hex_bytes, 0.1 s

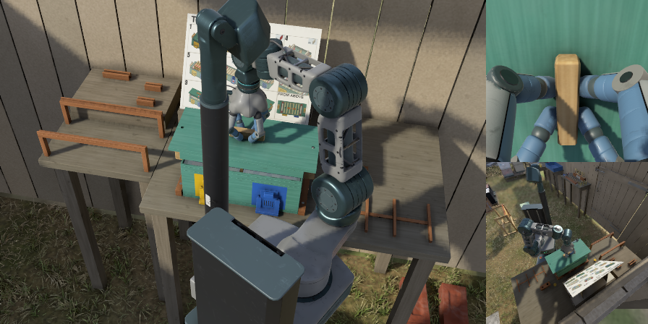R 32 1013 1138, 0 100 0, 83 0 56, 29, tips 0 -23 156, 25 0 156, 0 25 156, -24 0 156. Base. Camera 1223, 1 70 71, 100 -2 0

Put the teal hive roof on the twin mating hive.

800800800800800800E8C8007EB8168008008008008008007FF80080D800800800
